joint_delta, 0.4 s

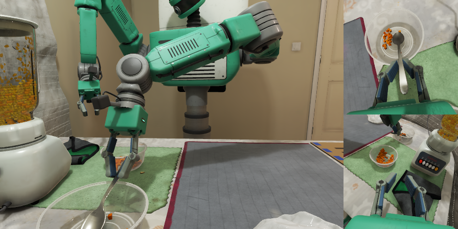R joints 142 5 -12 138 126 -56 6, 462 -249 138, 65 51 -57, 62 -79 0, 24. L joints 97 -2 64 62 75 60 78, 690 -5 70, 53 5 -84, 7 -100 -1, 13. Torso joints 220. Base. Camera 1014 226 266, -92 -33 -21, -33 94 -3

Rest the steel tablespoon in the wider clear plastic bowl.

L500500500501500500500521 B500500500
